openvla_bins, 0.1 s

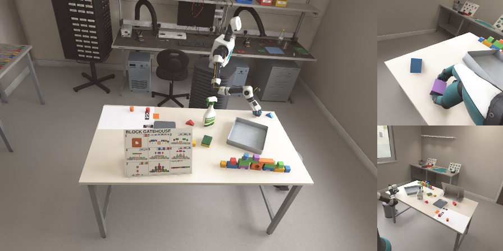R 600 -105 2165, 21 64 74, 48 60 -65, 31, tips 15 22 124, 24 67 126, 7 68 125, -10 40 63, -21 39 57. Base. Camera 1256, 10 -77 -63

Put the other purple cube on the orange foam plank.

129 122 120 128 129 129 42 128 128 128 128 128 128 128 128 128 128 128 127 128 128 128 128 128 128
